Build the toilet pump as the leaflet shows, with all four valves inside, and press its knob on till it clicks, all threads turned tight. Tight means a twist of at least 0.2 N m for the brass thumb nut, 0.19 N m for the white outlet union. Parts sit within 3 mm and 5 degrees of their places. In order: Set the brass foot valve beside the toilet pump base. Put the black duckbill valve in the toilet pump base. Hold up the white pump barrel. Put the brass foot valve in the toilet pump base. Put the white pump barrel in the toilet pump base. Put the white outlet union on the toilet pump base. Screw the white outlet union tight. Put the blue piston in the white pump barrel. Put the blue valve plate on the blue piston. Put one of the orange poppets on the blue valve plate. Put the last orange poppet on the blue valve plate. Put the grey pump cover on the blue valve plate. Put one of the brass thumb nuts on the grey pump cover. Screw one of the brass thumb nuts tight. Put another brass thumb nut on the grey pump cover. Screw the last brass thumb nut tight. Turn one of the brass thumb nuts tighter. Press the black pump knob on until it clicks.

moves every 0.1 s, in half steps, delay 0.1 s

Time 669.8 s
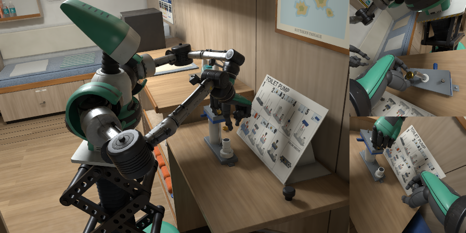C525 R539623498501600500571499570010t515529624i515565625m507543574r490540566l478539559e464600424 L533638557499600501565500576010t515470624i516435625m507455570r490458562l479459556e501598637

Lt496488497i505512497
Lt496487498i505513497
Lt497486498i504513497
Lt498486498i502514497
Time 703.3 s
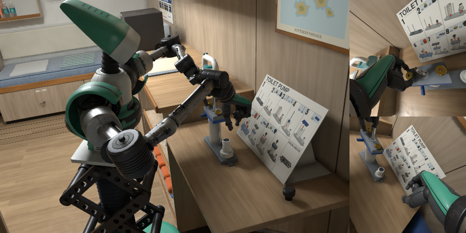C525 R539623498501600500571499570010t515529624i515565625m507543574r490540566l478539559e464600424 L526637579501600499417500444009t510469624i521436625m507455569r490459562l479459556e489589649

Lt498486498i502513497
Lt500486498i500513497
Lt497497500i502503500
Lt497500500i504500500
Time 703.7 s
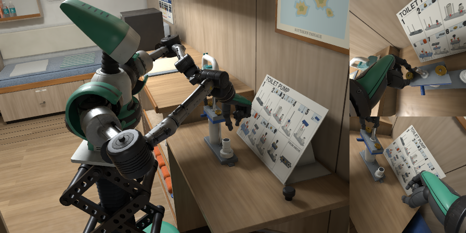C525 R539623498501600500571499570010t515529624i515565625m507543574r490540566l478539559e464600424 L526637579501600499417500444003t503465624i527440625m507455569r490459562l479459556e490589649

Lt496502500i505499499
Lt499503499i502497499
Lt504506500i495494500
Lt511508500i489492500
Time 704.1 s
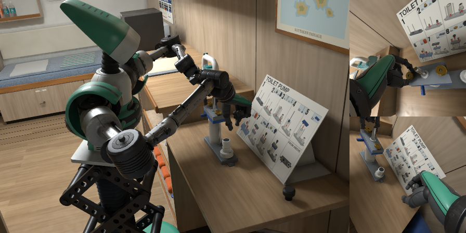C525 R539623498501600500571499570010t515529624i515565625m507543574r490540566l478539559e464600424 L526638579501600499417500444006t500467624i531438625m507455569r490459562l479459556e489589649

Lt514507500i486494500
Lt512502499i490499499
Lt506496499i495505499
Lt502489498i499511498
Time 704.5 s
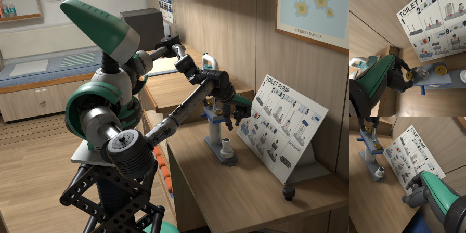C525 R539623498501600500571499570010t515529624i515565625m507543574r490540566l478539559e464600424 L526637579501600499417500444016t513474624i517431625m507455569r490459562l479459556e489589649

Lt501488498i501512498
Lt499489498i502511498
Lt498489498
Lt497489497i503511497
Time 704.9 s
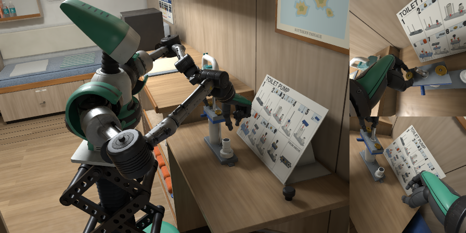C525 R539623498501600500571499570010t515529624i515565625m507543574r490540566l478539559e464600424 L526637579501600499417500444010t514470624i516435625m507455569r490459562l479459556e489589649

Lt497488497i504512497
Lt497487498i505512497
Lt497487498i505513497
Lt498486498i503513497
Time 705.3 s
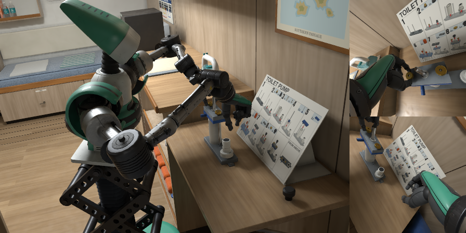C525 R539623498501600500571499570010t515529624i515565625m507543574r490540566l478539559e464600424 L526637579501600499417500444008t508468624i523437625m507455569r490459562l479459556e489589649

Lt499486498i501513497
L500502500t501486498
Lt496498499i502502499
Lt495501499i504499499
